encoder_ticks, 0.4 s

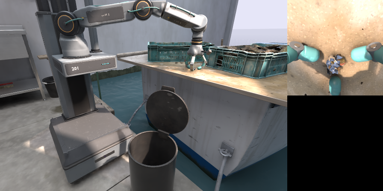R joints -52 76 35 -24 82 156, 484 552 649, 0 0 -100, -60 -80 0, 48, tips 0 -32 132, 28 16 132, -28 16 132. Torso joints 350. Camera 994 -241 880, -72 56 -41, 62 78 -2
1451,2907,2446,1780,2981,3822,48,0,-32,132,28,16,132,-28,16,132,350

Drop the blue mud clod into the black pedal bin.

1451,2910,2442,1778,2985,3821,25,0,-21,132,18,10,133,-18,10,133,349
